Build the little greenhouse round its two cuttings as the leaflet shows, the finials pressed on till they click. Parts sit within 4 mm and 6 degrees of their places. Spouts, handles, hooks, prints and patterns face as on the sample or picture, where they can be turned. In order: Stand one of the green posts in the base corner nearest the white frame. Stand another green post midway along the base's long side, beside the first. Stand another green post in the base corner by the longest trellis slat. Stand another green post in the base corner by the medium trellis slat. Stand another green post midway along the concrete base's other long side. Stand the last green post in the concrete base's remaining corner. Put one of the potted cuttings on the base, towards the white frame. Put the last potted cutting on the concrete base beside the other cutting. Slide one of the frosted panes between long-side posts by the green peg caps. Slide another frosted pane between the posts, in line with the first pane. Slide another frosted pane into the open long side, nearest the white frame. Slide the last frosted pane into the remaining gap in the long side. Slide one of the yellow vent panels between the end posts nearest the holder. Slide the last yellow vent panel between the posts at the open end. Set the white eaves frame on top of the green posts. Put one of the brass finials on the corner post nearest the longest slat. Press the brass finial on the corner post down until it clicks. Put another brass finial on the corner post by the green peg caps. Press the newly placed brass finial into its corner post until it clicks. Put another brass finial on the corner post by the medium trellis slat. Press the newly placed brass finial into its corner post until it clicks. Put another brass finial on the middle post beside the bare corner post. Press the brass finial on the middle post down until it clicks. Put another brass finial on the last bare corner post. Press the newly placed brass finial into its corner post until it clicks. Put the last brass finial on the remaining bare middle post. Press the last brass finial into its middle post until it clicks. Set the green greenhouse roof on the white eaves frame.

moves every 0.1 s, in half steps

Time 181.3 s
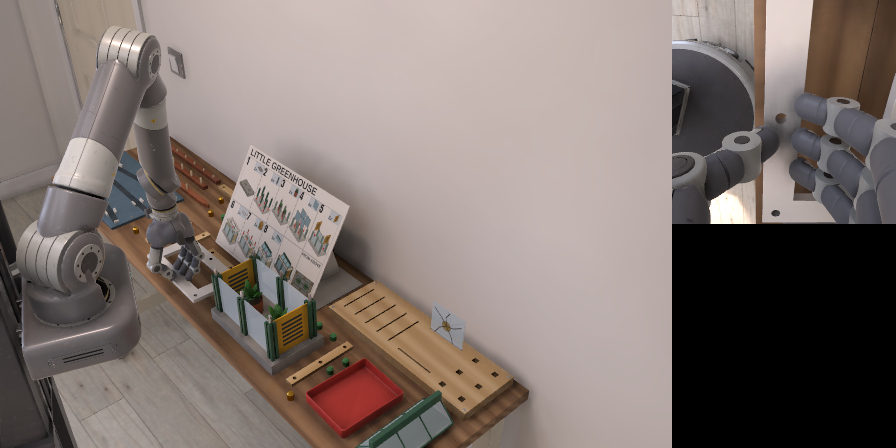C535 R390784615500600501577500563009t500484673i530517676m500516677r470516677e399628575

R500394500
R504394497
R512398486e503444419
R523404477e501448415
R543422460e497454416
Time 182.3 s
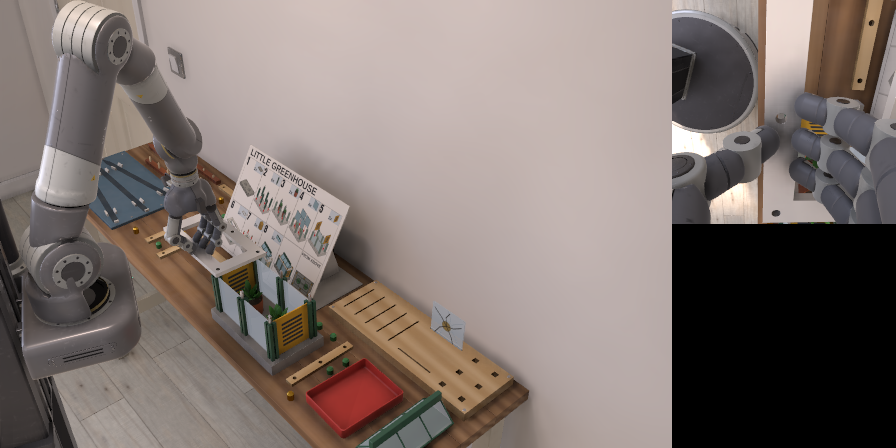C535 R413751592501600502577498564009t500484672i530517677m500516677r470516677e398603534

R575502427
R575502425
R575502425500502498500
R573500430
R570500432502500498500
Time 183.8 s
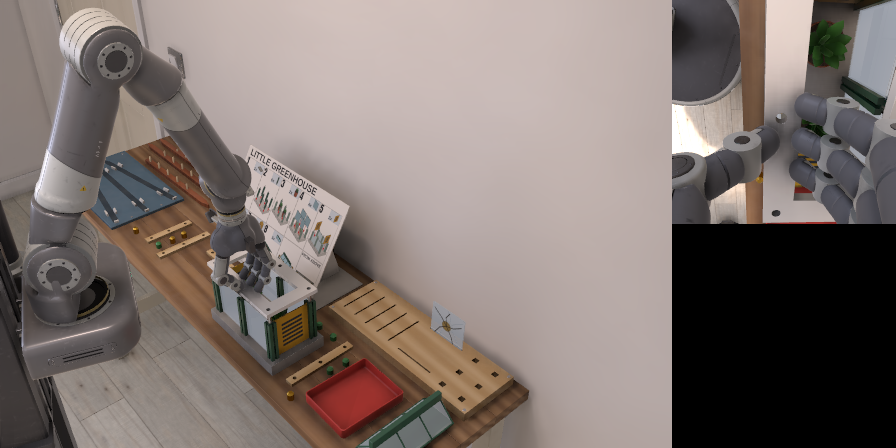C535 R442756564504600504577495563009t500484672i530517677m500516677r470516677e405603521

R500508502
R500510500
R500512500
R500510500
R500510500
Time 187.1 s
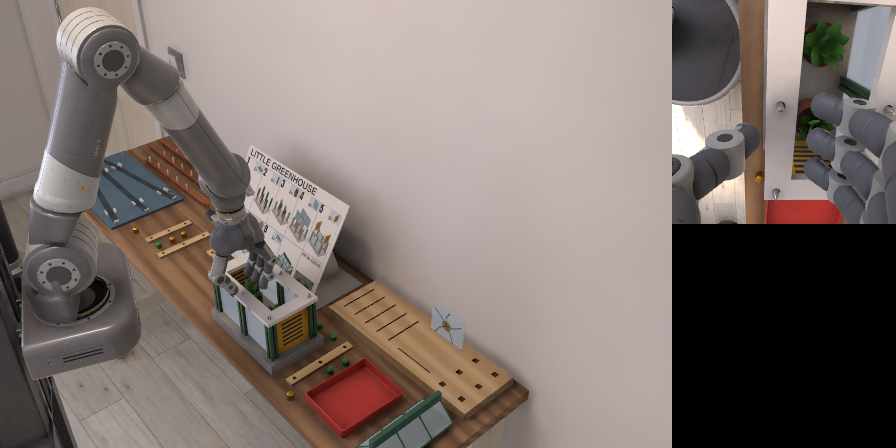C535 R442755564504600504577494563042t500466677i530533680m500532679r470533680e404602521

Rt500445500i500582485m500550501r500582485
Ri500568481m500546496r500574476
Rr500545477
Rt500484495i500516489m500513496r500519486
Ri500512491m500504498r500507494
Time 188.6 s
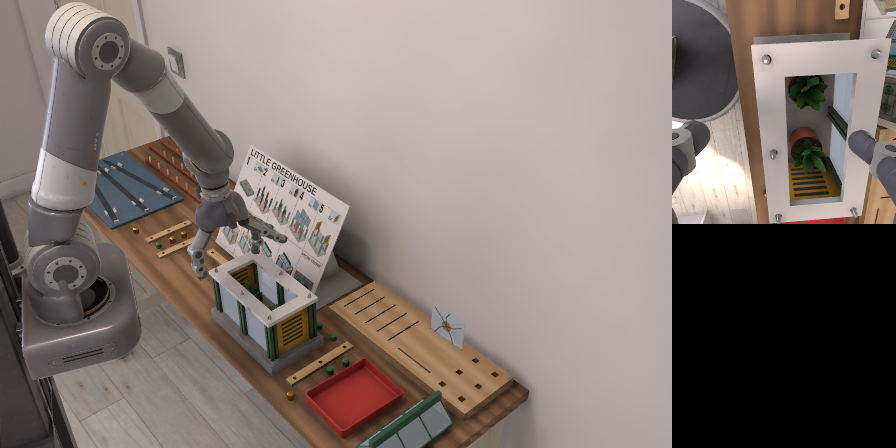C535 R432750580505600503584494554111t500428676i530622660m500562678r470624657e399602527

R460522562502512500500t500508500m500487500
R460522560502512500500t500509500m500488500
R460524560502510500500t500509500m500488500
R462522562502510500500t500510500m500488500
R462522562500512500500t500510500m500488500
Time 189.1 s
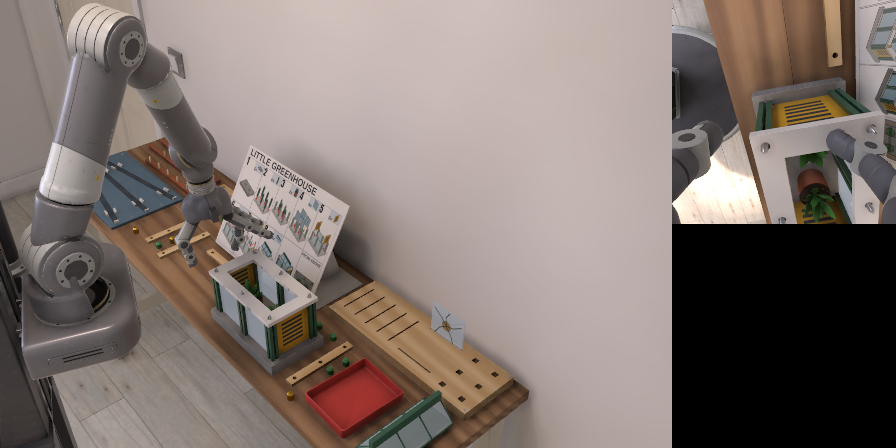C535 R421757598506600503589493545082t500439676i530622660m500544678r470624657e402607541

R462522560500512500500t500510500m500488500
R460522560502510500500t500510500m500488500
R460522560502512500500t500511500m500488500
R460522560502512500500t500511500m500489500
R462522560502510500500t500512500m500495500
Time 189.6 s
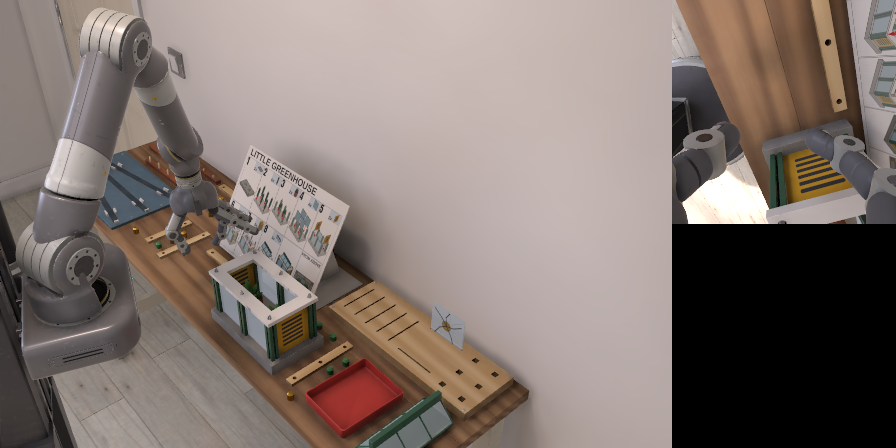C535 R410763615506600503594493534050t500453676i530622660m500527678r470624657e400614556

R462522562500510498500t500512500m500496500e491530550
R462522560500512498500t500512500e489532550
R462524560502512500500t500513500e482530549
R460522560502510500500t500509500
R460522560502510500500t500509497i500501499m500486495r500499501
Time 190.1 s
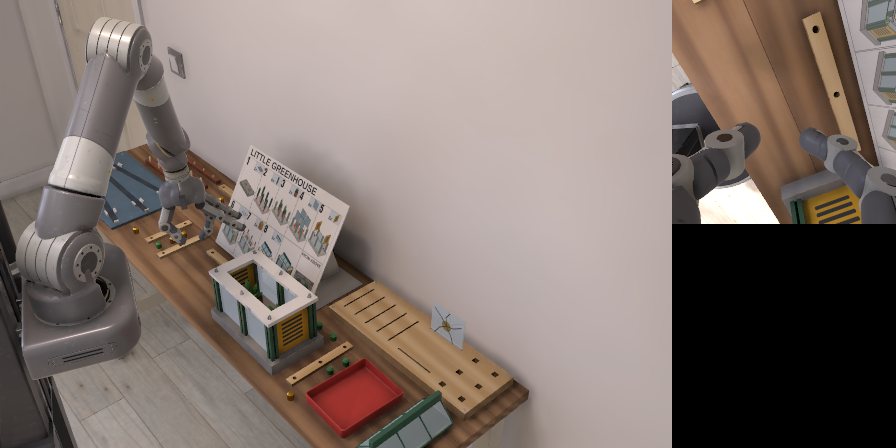C535 R400769630507600502597493524031t500468676i530622660m500523678r470624657e396622570

R462522562502512500500t500504500i500503497m500499500r500500499
R462522560500512500500t500509497i500502498m500489496r500499501
R460522560500510500500t500517494i500499501m500481491r500496503
R460524560502512498500t500501501i500505496m500506502r500504496
R462524562502512498500r500503497
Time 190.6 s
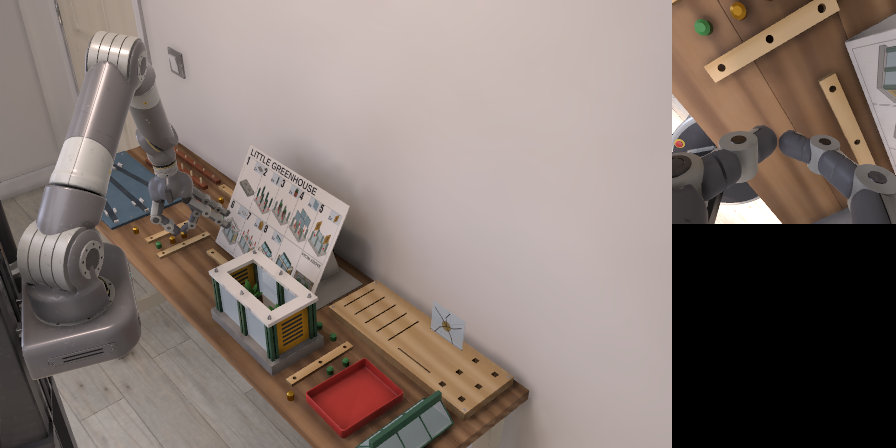C535 R388776649508600500599492512000t500483672i530620661m500506672r470621660e389633583

R462522562502510500500i500504496
R462522560502510500500i500503497m500507502
R461522558502512500500
R463522553502510500500t500499500i500504496
R470524546502508500500
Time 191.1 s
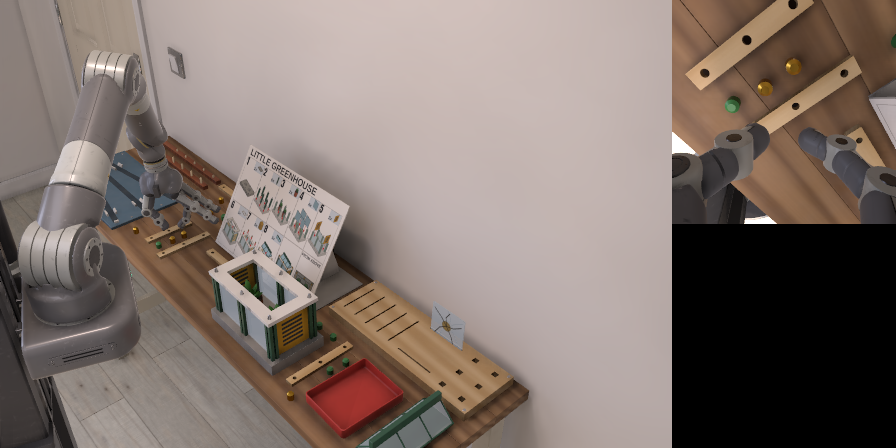C535 R378783665508600500600492501023t500476676i530622660m500522678r470624657e381647593

R480524531502506500500
R490522515
R499516504
R502506500500500500500
R500500500
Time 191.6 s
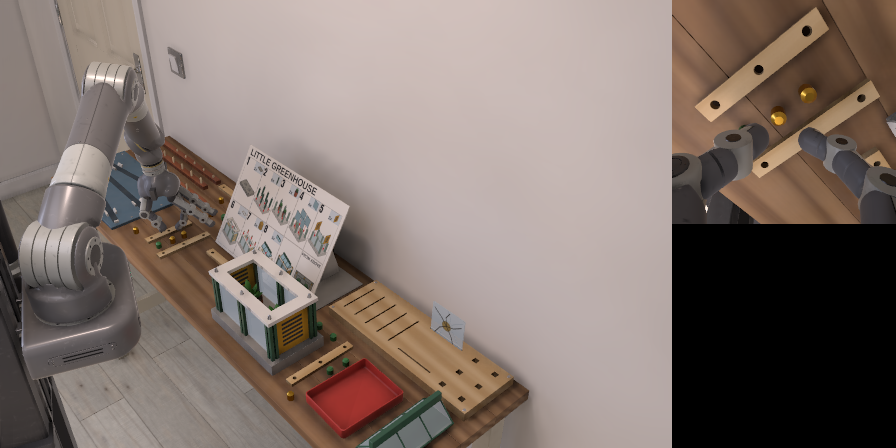C535 R375788670509600500600491498023t500476676i530622660m500522678r470624657e379653597

hold
hold
R500514500e506510503
R500528500
R500536500
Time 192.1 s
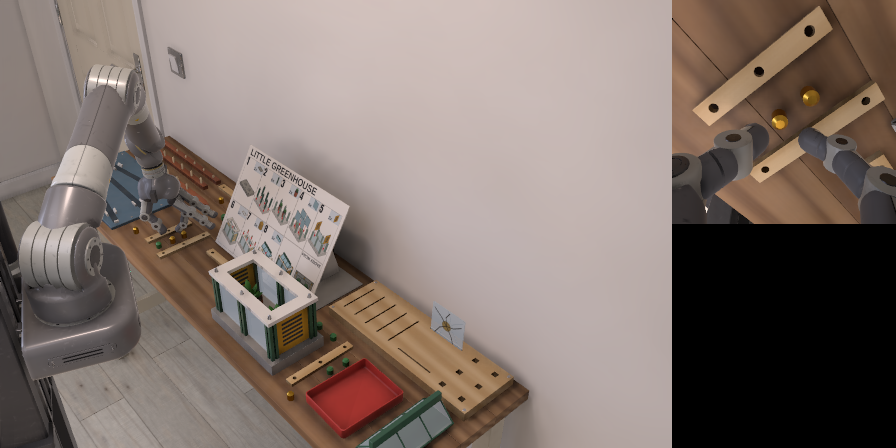C535 R375791670509600500600491498023t500476676i530622660m500522678r470624657e380655598

R498534500
R498528498
R500518500t500504500i500503497m500496500
R500510500502500500500t500505500m500495500
R500504498t500505500m500495500
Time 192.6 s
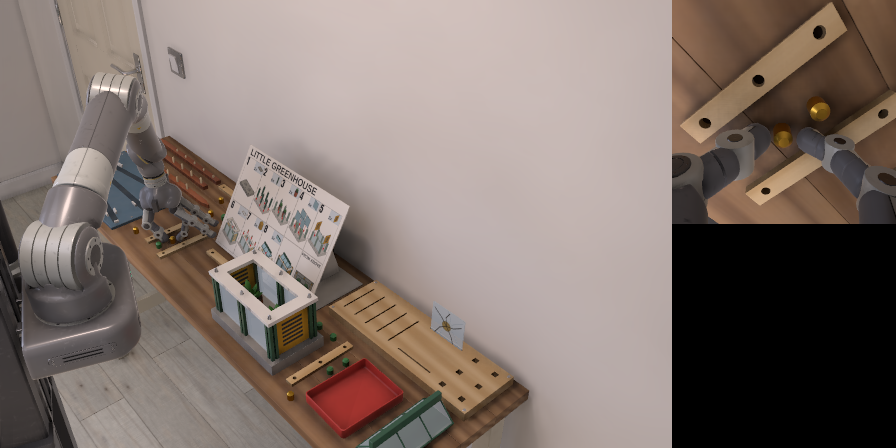C535 R375797670509600500600492498019t500478676i530621660m500520678r470624657e379660599

R502502498t500505500m500495500
R502504500t500505500m500495500
Rt500501499m500498499
Rt500504498i500502498m500492496r500498502
Rt500508496i500498501m500485493r500493506
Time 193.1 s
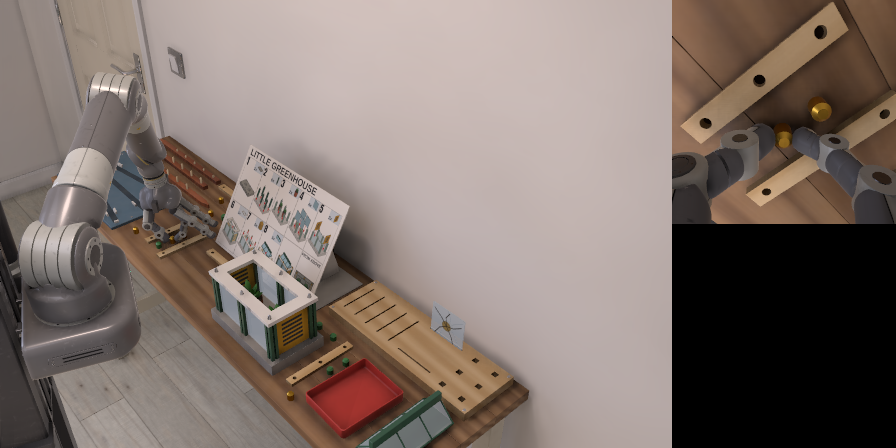C535 R375798670508600500600492498012t500481675i530620661m500516678r470624658e379660599

Rt500511496i500495504m500482493
R502498500i500493505m500484494r500492506
R502474498i500495504r500492506
R503448496i500497502r500492506
R518436481r500492505
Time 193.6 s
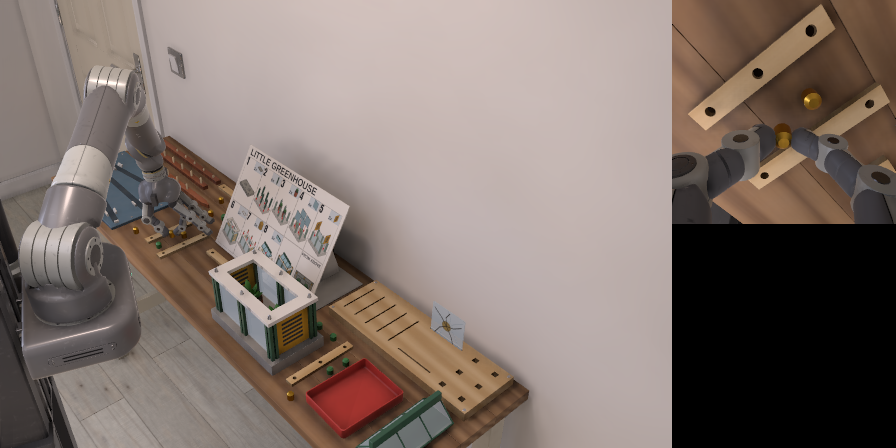C535 R375790669509600501600491498010t500482675i530608670m500515678r470612667e379655598

R536440467i500500499r500492505
R556450450i500501499r500492505
R566460439r500492505
R572464434r500492504
R572464432e546448453
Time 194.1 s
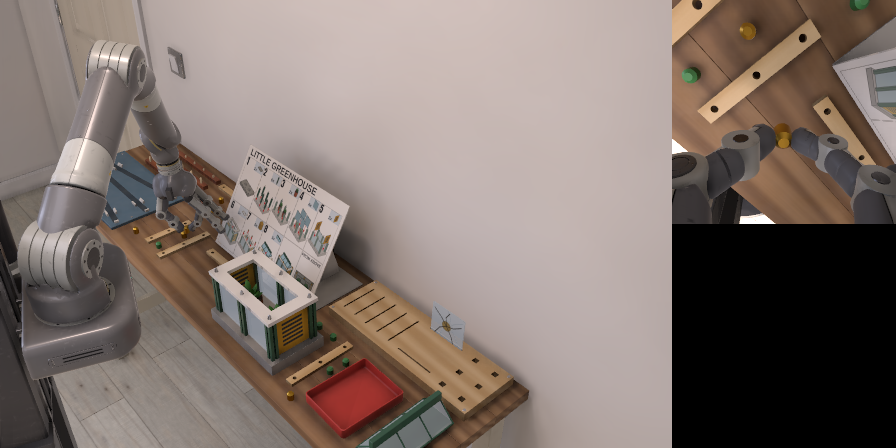C535 R392778654509600501600491498010t500482675i530603673m500515678r470599674e388638587

R572464432
R572464434r500496502
R572466434
R572466434
R572464434
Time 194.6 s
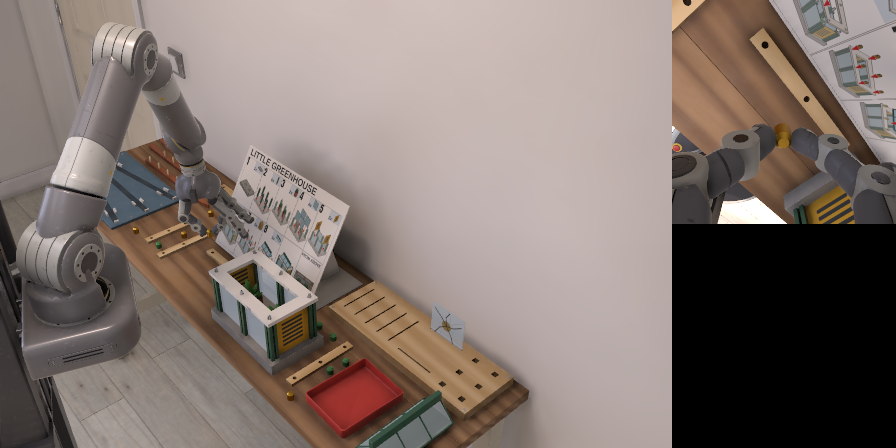C535 R412768635509600501600491498010t500482675i530603673m500515678r470595677e398625572

R572464434
R570466432
R572466434
R572464434
R570466434
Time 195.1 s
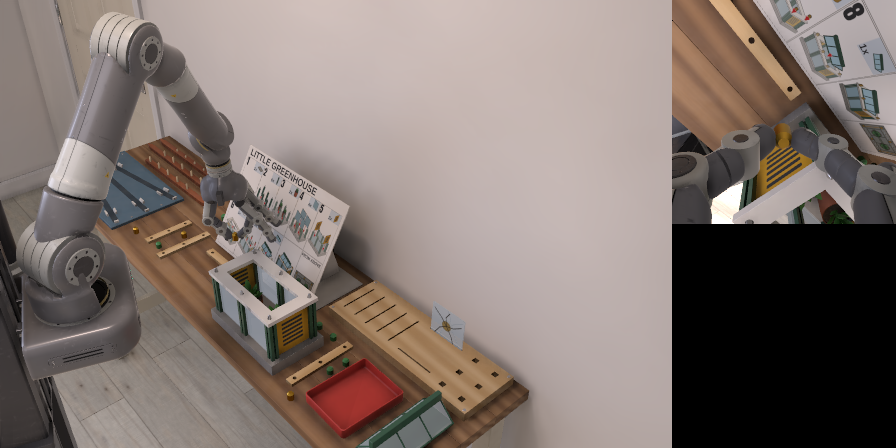C535 R431758616509600501600491498010t500482675i530603673m500515678r470594677e404615556

R564468439
R559474446
R541494462
R521512479
R509514493
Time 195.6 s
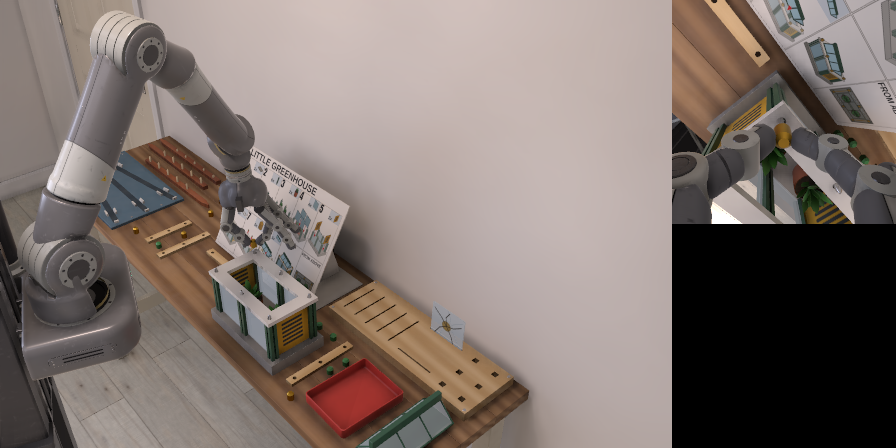C535 R443756605508600501600492498010t500482675i530603673m500515678r470594677e408612547

hold
hold
hold
R498508502
R498516500
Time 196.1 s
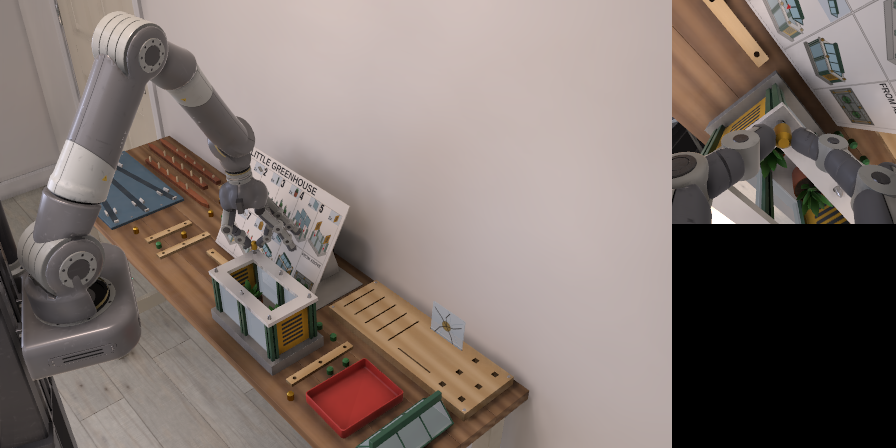C535 R443757606509600500600491498010t500482675i530603673m500515678r470594677e408613548

R500518500
R500514500
R500508500
hold
hold
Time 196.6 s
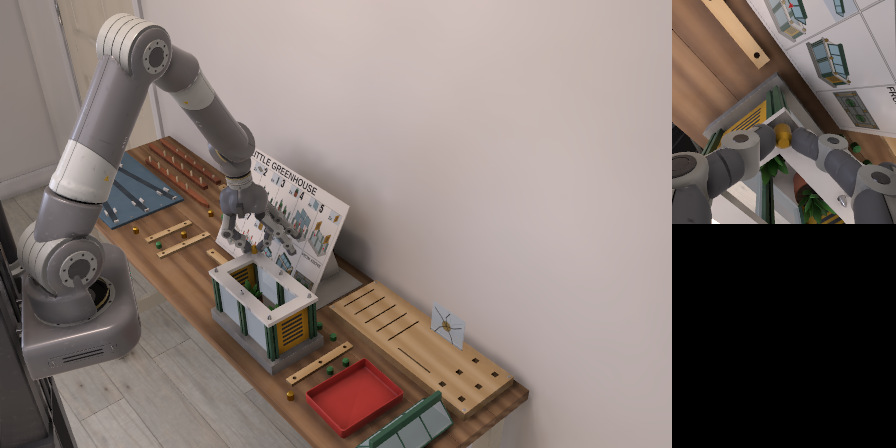C535 R443760606509600500600491498010t500482675i530603673m500515678r470594677e409614550

hold
Rt500505498i500502499m500492497
Rt500501500i500501500m500499500
Rt500498500m500501500
R500496498t500497500m500502500
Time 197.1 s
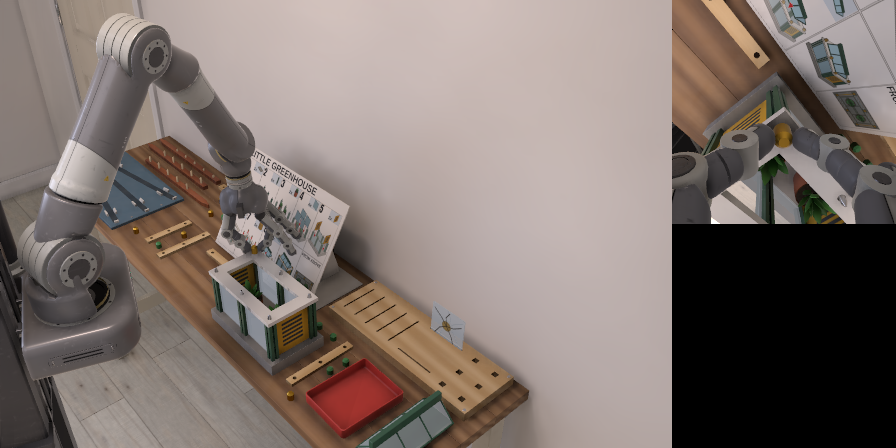C535 R443760606509600500600491498014t500480676i530603673m500517678r470594677e409614550

R500480498t500496500i500499500m500503500
R496466499500500498500t500496500i500500501m500504500r500502499
R482470500498500488500t500498500i500505497m500504500r500509496
R466486501499500478500t500498500i500513491r500517491
R466502501499500478500i500517487m500502500r500522486
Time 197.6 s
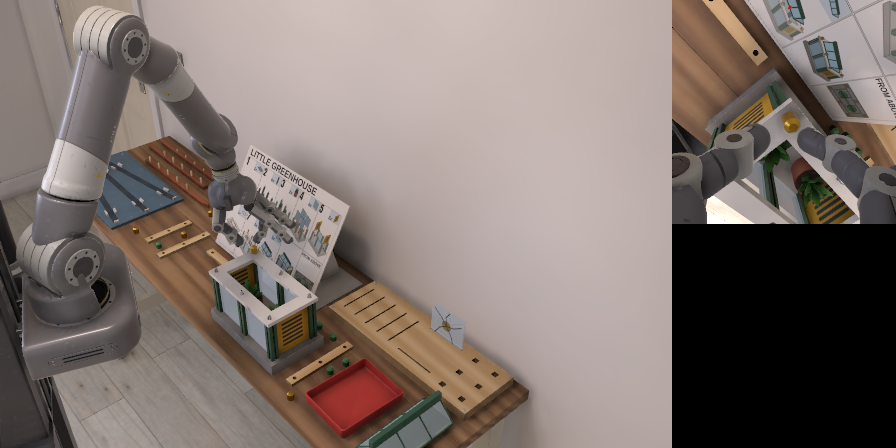C535 R438754606519598500598481498022t500476676i530608670m500521678r470606671e401610549

R476512499500500486500i500514489r500518487
R492516499499500492500i500509493r500512491e492504515
R498514500i500506496r500508493e504506512
R500512500500500500500i500506495r500505496
R498512500i500505496r500503497
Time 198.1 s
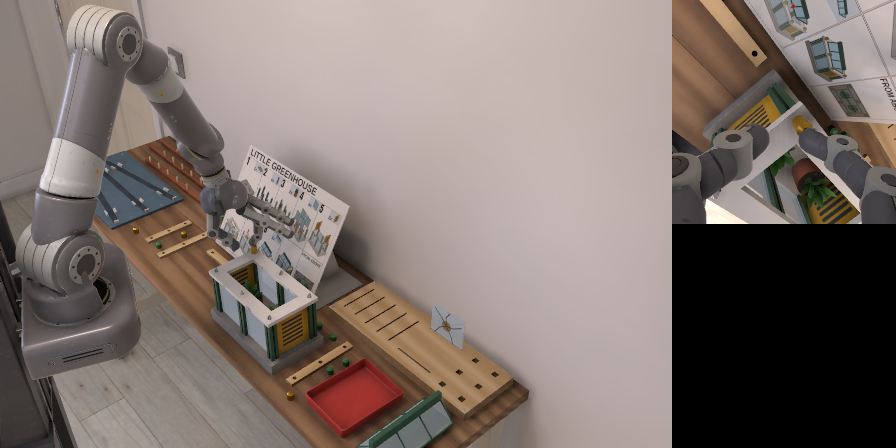C535 R436757605525597500597475498024t500476676i530618662m500523677r470623658e397610552

R500518500i500507494
R500522500
R498524498m500500502
R498526498
Rm500499503
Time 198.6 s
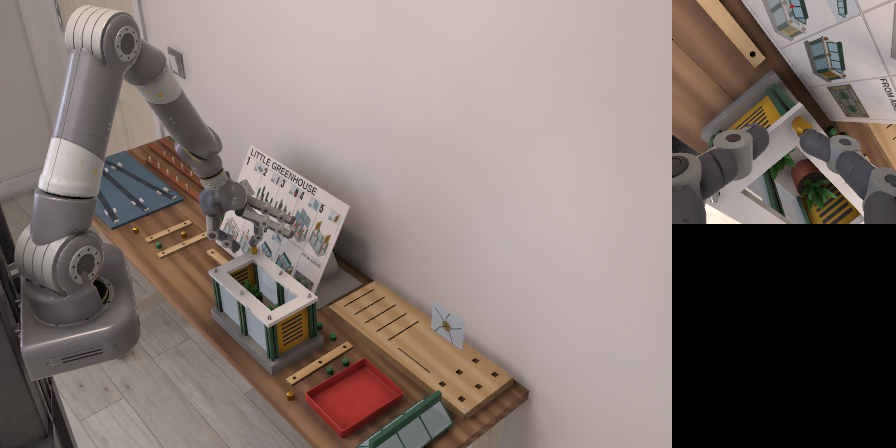C535 R436758605526596500596474498024t500476676i530624658m500523676r470624657e396611554

hold
Rm500499504
hold
R500520500
R500502500m500500504
R499480504m500500504
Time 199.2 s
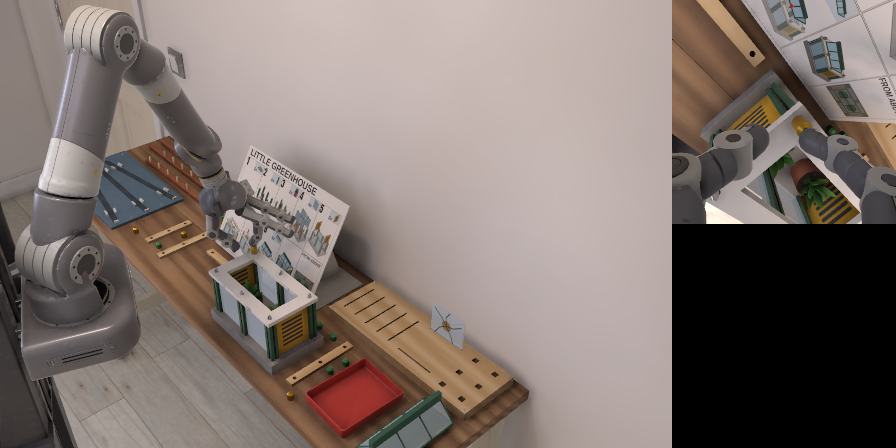C535 R436758605527596500596473498023t500476676i530624658m500522677r470624657e396610553

R491466521501498506500
R482460543503496506500m500499499
R471466569503494506500
R467472587503492508500i500501499m500500498r500501500
R464474594505492507500
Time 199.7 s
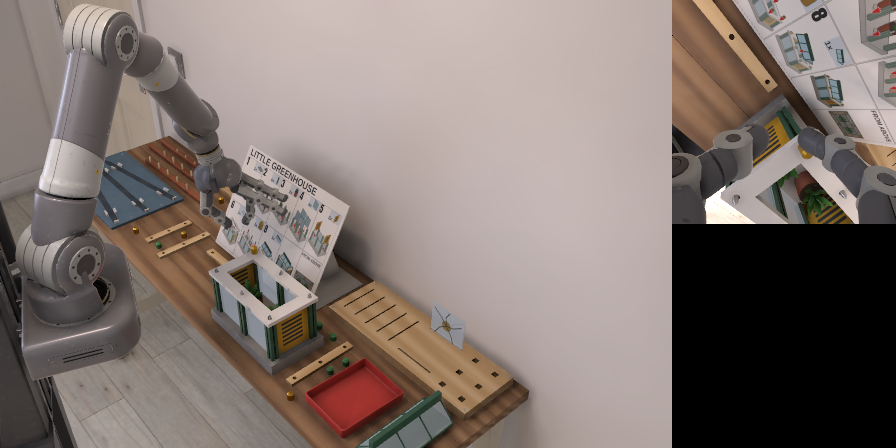C535 R431749617522598502598478501023t500476676i530624658m500522679r470624657e396610552

R462472592505494507500
R462472592505492505500
R464474592505492505500i500502498
R462474592505492507500
R464474592507492507500
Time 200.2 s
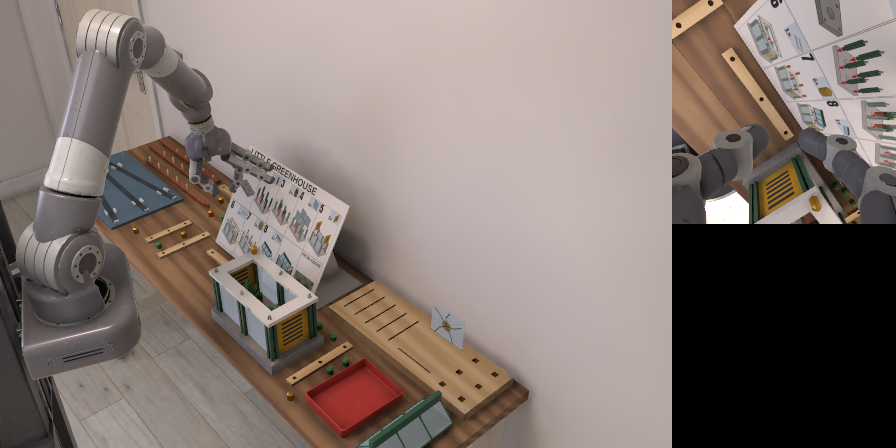C535 R420741646515599508598485508023t500476676i530623659m500522678r470625657e397615561

R464474592507492505500
R464474592505492505500
R464474594505492507500
R464474592505492507500
R464472590505492507500
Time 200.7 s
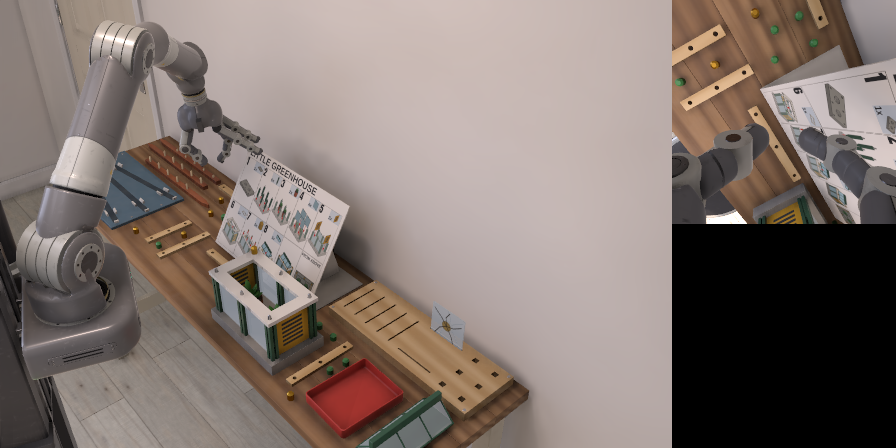C535 R410733672508599512598490515023t500476676i530623659m500522678r470625657e397625573

R464474592505492505500
R462486594505492505500
R462502594507492507500
R469532581507494507500
R476560564505494505500
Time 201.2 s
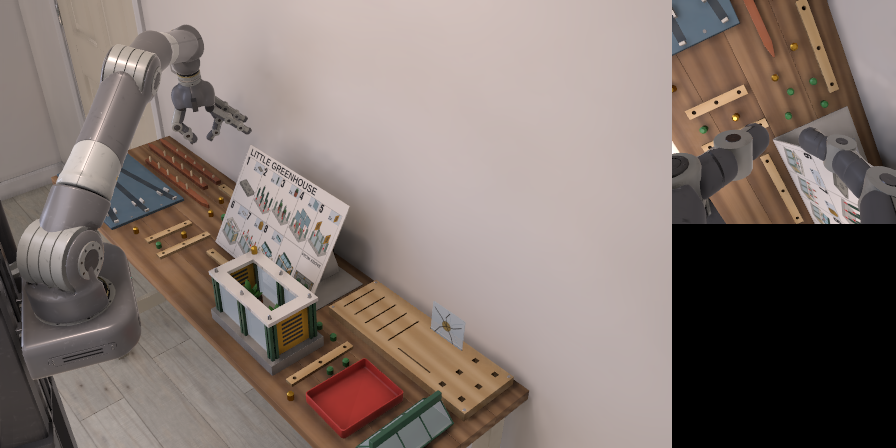C535 R400733697501599516598496522024t500476676i530623659m500522678r470625657e394644589

R485584540e503572538
R494598519e509554525
R499604506
R500604500
R500606498
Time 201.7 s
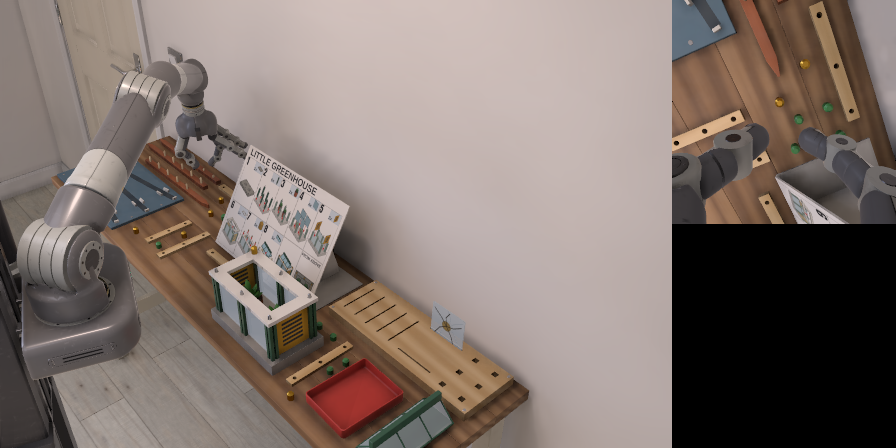C535 R398759703499599517597497523024t500476676i530623659m500522678r470625657e395661597

R502606498
R502602500
R500594500
R500572500
R500548498
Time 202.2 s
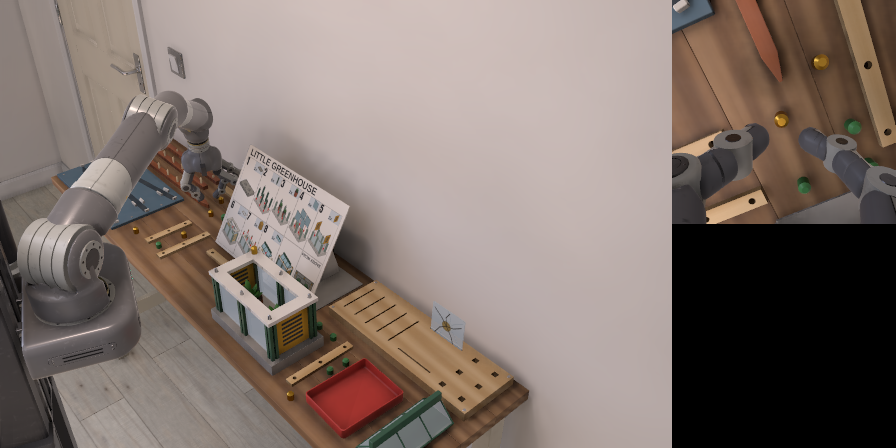C535 R398785703499599517597497523024t500476676i530623659m500522678r470625657e395676601

R500522498
hold
hold
hold
hold
R502514500
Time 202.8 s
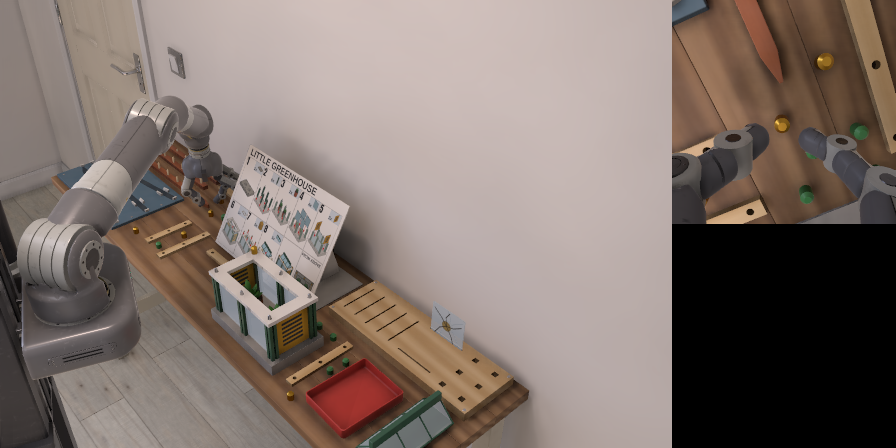C535 R398788703499598518597497523024t500476676i530623659m500522678r470625657e395677601

R502528500500498500500
R500534500
R500532500
R500528498
R502518500t500504500i500502498m500495499
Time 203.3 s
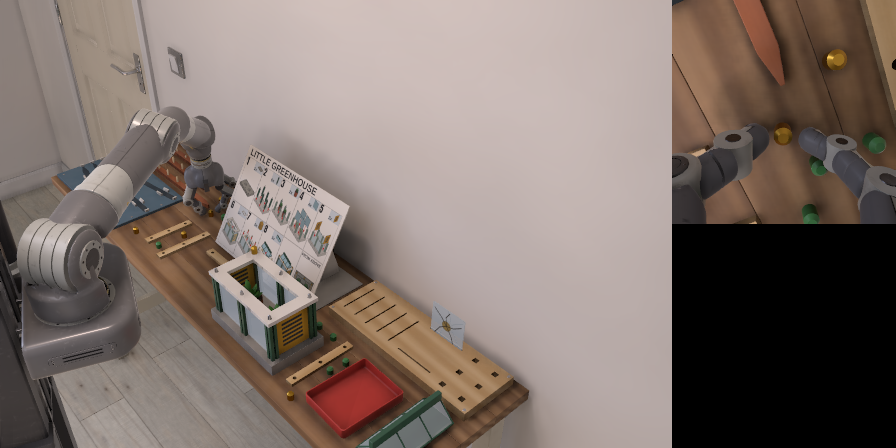C535 R398797703499598517597497524023t500476676i530623659m500522678r470625657e394684602

R502510500m500494499
R500504500t500504500m500494500
Rt500504500m500495500
R500502500t500504500m500496500
Rt500500501m500499500
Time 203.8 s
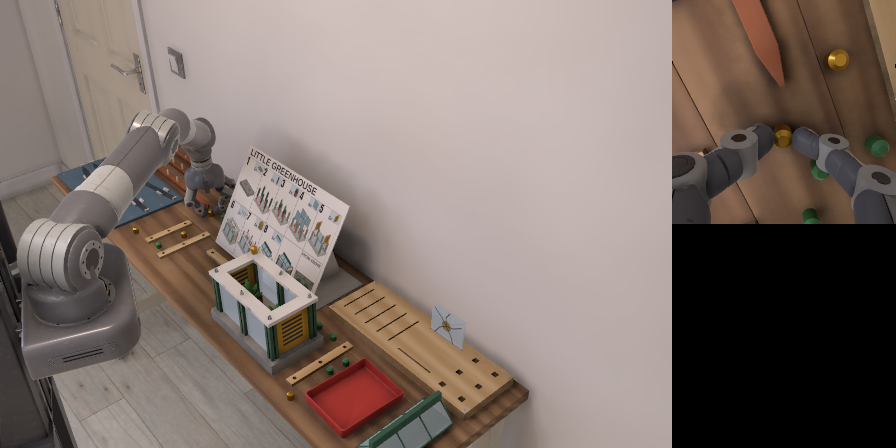C535 R398797703499598518597497524013t500480676i530622660m500516678r470625657e394685603

Rt500504498i500501499m500493497r500498502
Rt500508497i500498502m500486494r500494505
Rt500511495i500494505m500482492r500493506
R502498498i500492506r500492506
R502474498i500491507r500492506
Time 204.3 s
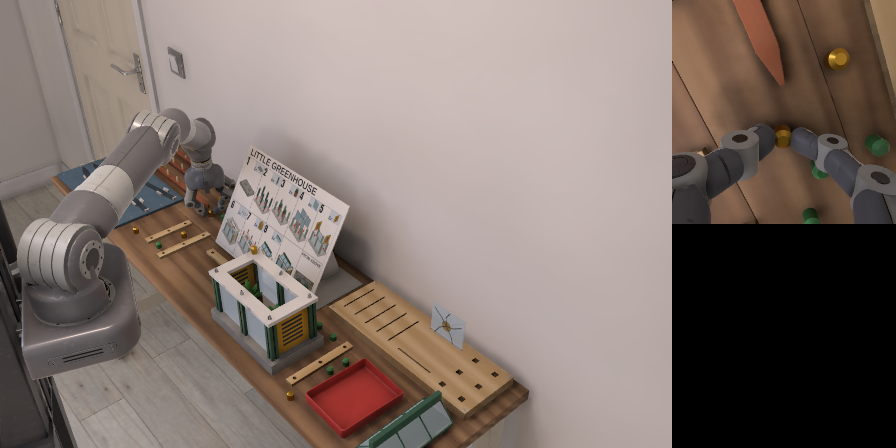C535 R398798703499598517597497524010t500481675i530617664m500515677r470618662e394685603

R500442500t500507498i500493505m500489496r500492506
R500412500t500505499i500493505m500490497r500492505
R500398500t500504499i500496502m500493498r500492505e508434485
R500392500i500497502m500492497r500492505
R500394500t500506498i500498501m500490496r500492505
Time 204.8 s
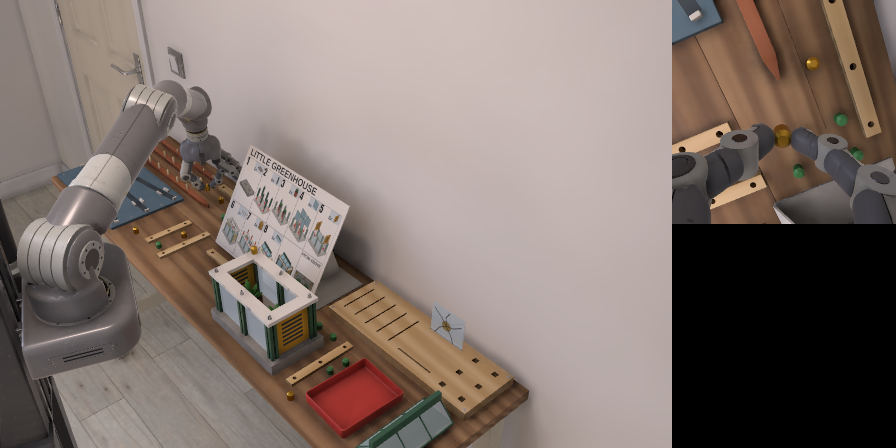C535 R398772703499598518597496524011t500480676i530607670m500515678r470605671e396668599

R500392500t500507497i500496502m500488495r500492505
R500392500t500509497i500497502m500487495r500494503
R502392498t500510496i500496502m500485494
R503394494t500511496i500496502m500483493
R513402478i500498501r500498501
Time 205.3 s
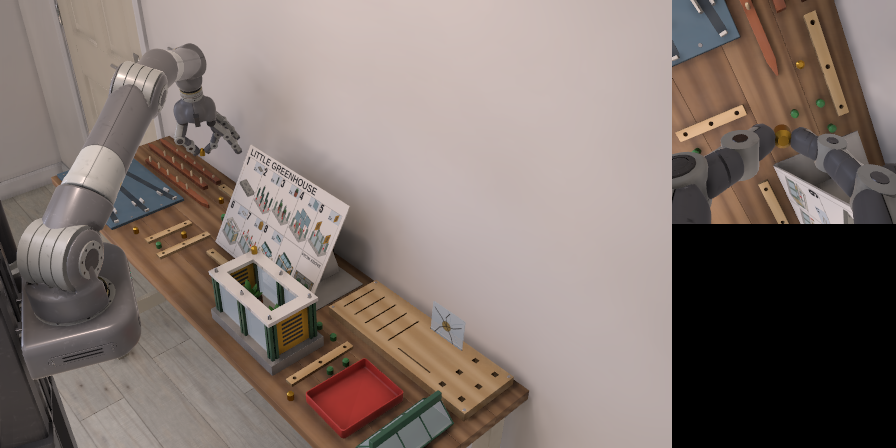C535 R399742702499598518597496524010t500481675i530601674m500515678r470598675e394653594

R525414458t500510496i500497501r500497501
R540440434
R547464417498498500500
R552476408t500509497i500496502m500485494r500499500e541428428
R552478408500498502500t500510496i500496502m500483493e536436426
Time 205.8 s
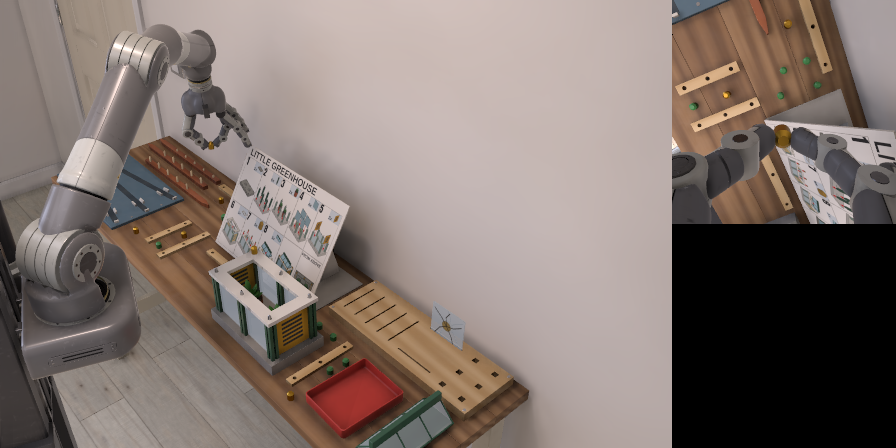C535 R410729681499598518597496525010t500481675i530598675m500515678r470594676e401632577

R552480408e527442428
R552480408498498500500
R552478410
R552480410498498500500
R554480408
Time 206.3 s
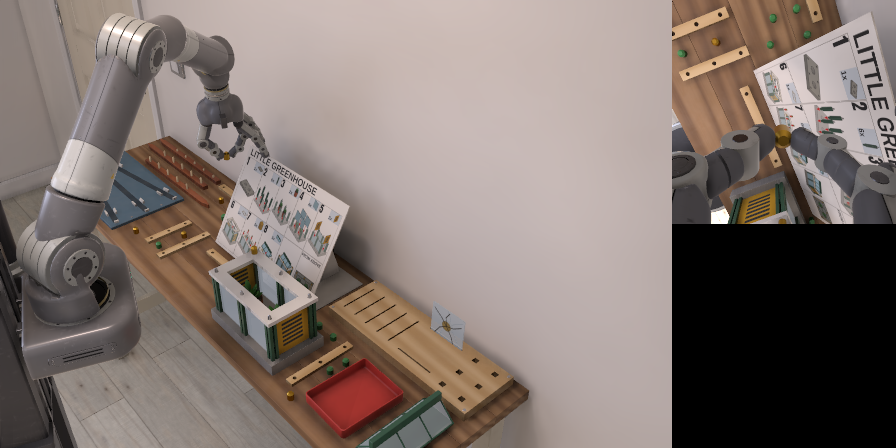C535 R425724656499598519596496527010t500481675i530595676m500515678r470594676e406616557

R552480408t500509497i500499500m500485494
R552480410498498500500t500510496m500484493
R554480410
R554478410
R552478408498498500500
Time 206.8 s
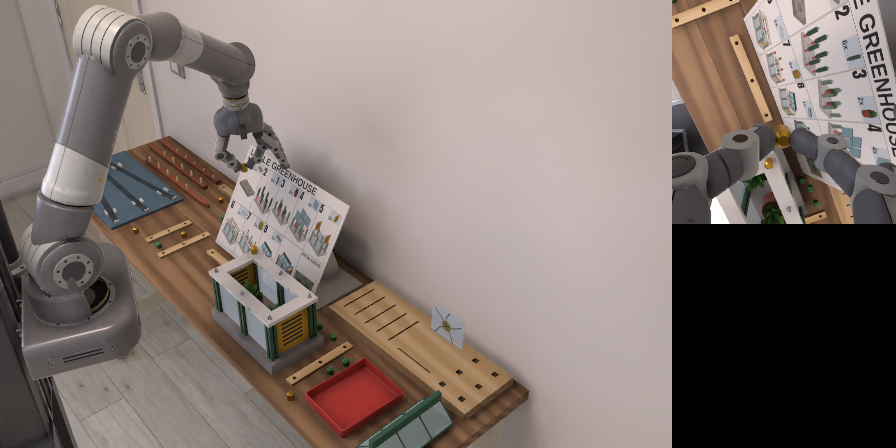C535 R439718631499598519596496528010t500481675i530594676m500515678r470594676e404607538

R552480408
R552480410
R552480410498498502500
R552480410t500509497m500485494
R554480410498498500500t500510496m500483493
